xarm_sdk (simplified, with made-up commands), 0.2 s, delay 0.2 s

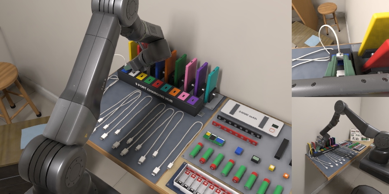R 653 278 72, 1 76 -65, 100 -1 0, 15. Base. Camera -119 -424 836, 58 46 -67, 60 -80 -2
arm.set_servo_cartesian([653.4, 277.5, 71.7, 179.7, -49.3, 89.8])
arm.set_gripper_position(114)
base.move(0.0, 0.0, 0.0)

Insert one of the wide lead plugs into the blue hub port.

arm.set_servo_cartesian([652.4, 277.0, 57.1, 180.1, -48.5, 89.5])
arm.set_gripper_position(3)
base.move(0.0, -0.1, 0.0)
